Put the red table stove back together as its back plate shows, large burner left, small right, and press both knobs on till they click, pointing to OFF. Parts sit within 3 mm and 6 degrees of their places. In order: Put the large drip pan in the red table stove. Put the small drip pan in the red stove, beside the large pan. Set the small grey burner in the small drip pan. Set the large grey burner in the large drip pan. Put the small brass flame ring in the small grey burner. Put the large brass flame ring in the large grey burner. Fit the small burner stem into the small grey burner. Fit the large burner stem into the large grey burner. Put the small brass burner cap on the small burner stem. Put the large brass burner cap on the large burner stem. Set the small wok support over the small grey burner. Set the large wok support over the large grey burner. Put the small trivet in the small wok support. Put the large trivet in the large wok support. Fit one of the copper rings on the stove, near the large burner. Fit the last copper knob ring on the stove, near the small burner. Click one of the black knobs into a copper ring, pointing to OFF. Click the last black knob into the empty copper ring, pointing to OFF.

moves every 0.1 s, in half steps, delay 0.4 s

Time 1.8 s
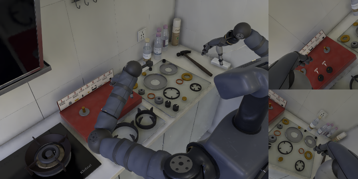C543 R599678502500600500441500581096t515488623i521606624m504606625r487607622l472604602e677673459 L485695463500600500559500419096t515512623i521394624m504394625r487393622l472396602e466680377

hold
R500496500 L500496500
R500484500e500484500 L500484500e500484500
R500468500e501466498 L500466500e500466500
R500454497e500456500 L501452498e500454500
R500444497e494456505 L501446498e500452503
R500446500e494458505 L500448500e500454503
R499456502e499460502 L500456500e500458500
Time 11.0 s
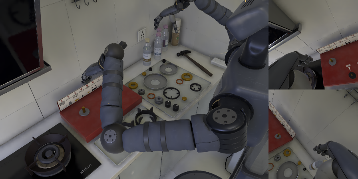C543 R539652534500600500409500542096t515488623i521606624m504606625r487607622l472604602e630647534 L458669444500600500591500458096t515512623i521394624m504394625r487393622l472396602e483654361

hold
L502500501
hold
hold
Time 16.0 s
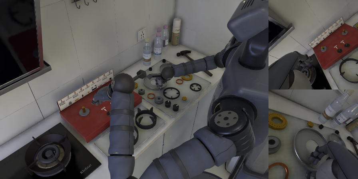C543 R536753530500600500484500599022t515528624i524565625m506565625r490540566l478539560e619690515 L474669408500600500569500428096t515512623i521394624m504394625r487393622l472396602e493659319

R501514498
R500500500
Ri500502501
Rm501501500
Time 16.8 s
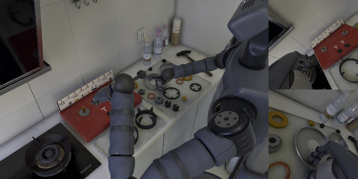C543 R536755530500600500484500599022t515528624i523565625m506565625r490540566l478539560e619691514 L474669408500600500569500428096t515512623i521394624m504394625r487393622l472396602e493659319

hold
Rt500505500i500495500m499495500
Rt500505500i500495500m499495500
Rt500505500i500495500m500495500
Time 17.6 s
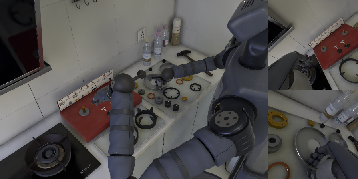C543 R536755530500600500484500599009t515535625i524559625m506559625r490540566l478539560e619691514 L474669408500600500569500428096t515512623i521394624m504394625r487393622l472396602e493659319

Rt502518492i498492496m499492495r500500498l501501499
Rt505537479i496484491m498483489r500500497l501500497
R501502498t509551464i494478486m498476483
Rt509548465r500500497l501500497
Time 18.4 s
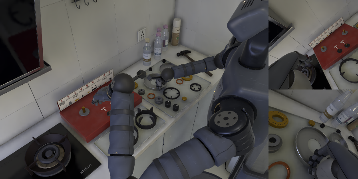C543 R536755530500600500484500599000t515541623i523551624m507553625r490540564l479539557e619691514 L474669408500600500569500428096t515512623i521394624m504394625r487393622l472396602e493659319

R501498498507500500500
R501492496520500503500r500501498l500501498
R502486491531500506500
R502480491535500506500
R502478491536500505500m498475483r499501499l500501499
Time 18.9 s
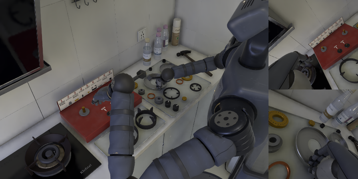C543 R536755530500600500484500599000t515541623i523551624m506553625r490540560l479539554e619691514 L474669408500600500569500428096t515512623i521394624m504394625r487393622l472396602e493659319

R500474493536500505500
R500470493536500505500t508544468i494475485m498474481l500501499
R500468493536500505500t508543469r500501499l500501499
R496464492531498506500
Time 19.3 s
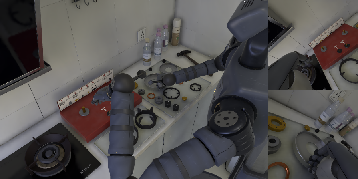C543 R536752530497598520484480597000t515542623i523552624m506554625r491541558l479540552e619693511 L474669408500600500569500428096t515512623i521394624m504394625r487393622l472396602e493659319

R488456489516494505500e492496507
R473450480506488502500t507542471i494473484m498472480r500502499e486492512
R451448466501480498500e474496508
R432450454500474500500e465500504
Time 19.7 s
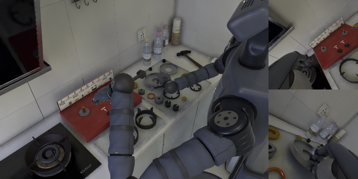C543 R536746529494589545485455588000t515544622i523554625m506555626r490541557l478541551e618696509 L474669408500600500569500428096t515512623i521394624m504394625r487393622l472396602e493659319

R422454447500470500500e459502502
R419458444502468501500
R418458446502466501500
R418462446502466501500
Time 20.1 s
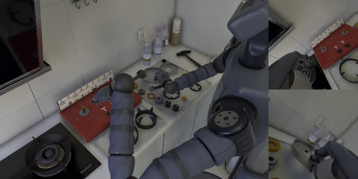C543 R530736525488586550478449583000t515544622i523554625m506555626r490543556l478542551e615696510 L474669408500600500569500428096t515512623i521394624m504394625r487393622l472396602e493659319

R416470445502466501500t507541471m498472478
R415480444500464500500e448498496
R413486442499464502500e448494496
R413492442500464503500e447496490
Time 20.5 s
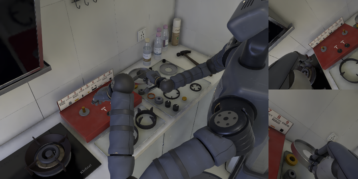C543 R512727513477586546460449576000t515544622i523554625m506555626r490543556l478542551e606696509 L474669408500600500569500428096t515512623i521394624m504394625r487393622l472396602e493659319

R413496442500464503500e447496488
R413498442499464502500e447494488
R413498442500464500500e445492486
R413498442502464501500t507541472e444488485
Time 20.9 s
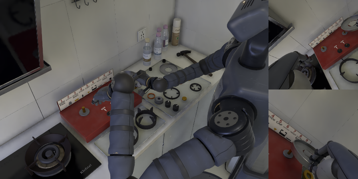C543 R493722501466586538442449563000t515544622i523554625m506555626r490543556l478542551e595696508 L474669408500600500569500428096t515512623i521394624m504394625r487393622l472396602e493659319

R412500441500464503500e442486484
R410500443499464502500e440484480
R412504444499466502500e440480477
R423516450499468502500
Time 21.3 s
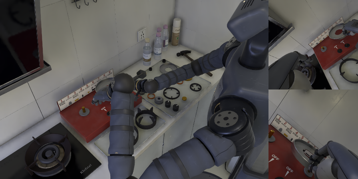C543 R474722488458586528427449546000t515544622i523554625m506555626r490543556l478542551e583695505 L474669408499600500569500428096t515512623i521394624m504394625r487393622l472396602e493659319

R442540461499476502500
R464554475499484502500t507540473m497471477
R486554489
R498540499
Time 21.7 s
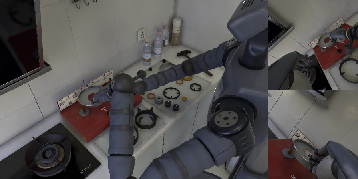C543 R455722475452586516418449526000t515544622i523554625m506555626r490544556l478542551e569691500 L474669408499600500569500428096t515512623i521394624m504394625r487393622l472396602e493659319

R503520502
hold
R503498500500500503500
hold
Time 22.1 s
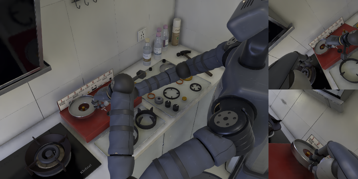C543 R445732469450586510415449515000t515544622i523554625m507555626r490544556l478542551e563692494 L474669408500600500569500428096t515512623i521394624m504394625r487393622l472396602e493659319

hold
R500500500499500504500
R501504496497500510500t506540474m497471476
R502508494496500512500
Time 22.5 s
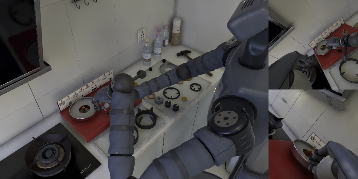C543 R446735469450586510415449515000t516544622i523554625m507555626r490544556l478542551e564693493 L474669408500600500569500428096t515512623i521394624m504394625r487393622l472396602e493659319

R502506494497500510500
R502504497498500506500
R501504498
R500506500
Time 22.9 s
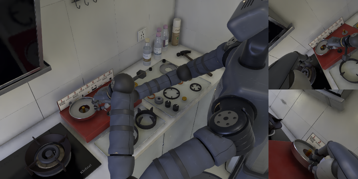C543 R445735469447584509417446515000t516544622i523554625m507555626r490544556l478542551e565694492 L474669408500600500569500428096t515512623i521394624m504394625r487393622l472396602e493659319

R500510500
R501510498
R503508500e498502499
R502508501
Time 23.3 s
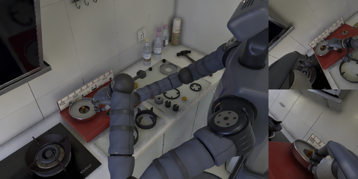C543 R446737468444582507419443517000t515544622i523554625m506554625r490544556l478542551e566697490 L474669408500600500569500428096t515512623i521394624m504394625r487393622l472396602e493659319

R500508503
R501510498
R501508498
Rt506540475m497471476
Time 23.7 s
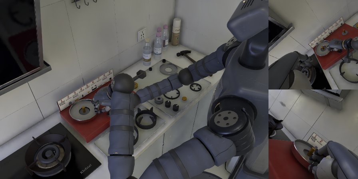C543 R446739467444582507419443517000t515544622i523554625m506554625r490544556l478542551e566697489 L474669408500600500569500428096t515512623i521394624m504394625r487393622l472396602e493659319

hold
hold
R500492503
R502482501
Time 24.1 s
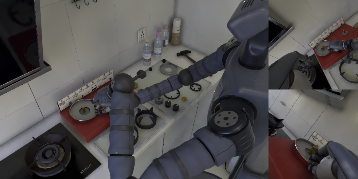C543 R445741468444582507419443517000t516544622i523554625m506554625r490544556l478542551e566698488 L474669408500600500569500428096t515512623i521394624m504394625r487393622l472396602e493659319

R500474500
R500474497
R501482498
R501492498
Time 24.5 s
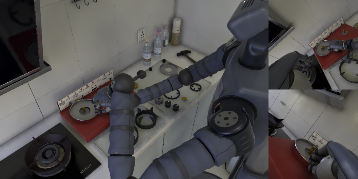C543 R446741468444582507419443517000t516543623i523554625m506554625r490544556l478542551e566698488 L474669408500600500569500428096t515512623i521394624m504394625r487393622l472396602e493659319

hold
hold
R500496500
R498492499497500498500
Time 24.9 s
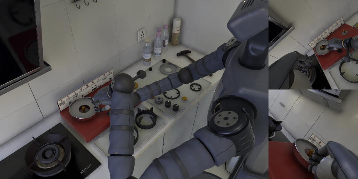C543 R446737467444582507419443517000t516543623i523554625m506554625r490544556l478542551e566697490 L474669408500600500569500428096t515512623i521394624m504394625r487393622l472396602e493659319

R496488495495500494500
R496490495493500492500
R498496496496500495500
R501500498
R501502498
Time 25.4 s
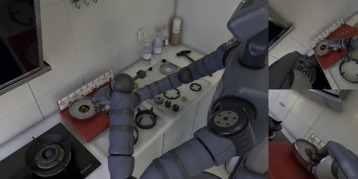C543 R445736467445583506419444517000t516543623i523554625m506554625r490544556l478542551e566696490 L474669408500600500569500428096t515512623i521394624m504394625r487393622l472396602e493659319

R502506501
R502508501t505540474m497470475
R500510500
R501508498
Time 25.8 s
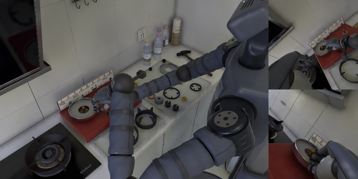C543 R445736467449586504416449519000t516543623i523554625m506554625r490544556l478542551e564694491 L474669408500600500569500428096t515512623i521394624m504394625r487393622l472396602e493659319

R501508498
R501508498
R501508498
R502508501
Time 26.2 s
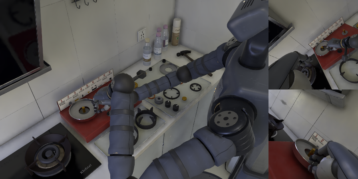C543 R445738467449586504416449519000t516543623i523554625m506554625r490544556l478542551e564695490 L474669408500600500569500428096t515512623i521394624m504394625r487393622l472396602e493659319

R502508501
hold
hold
Rt504538476i494474485m497471478
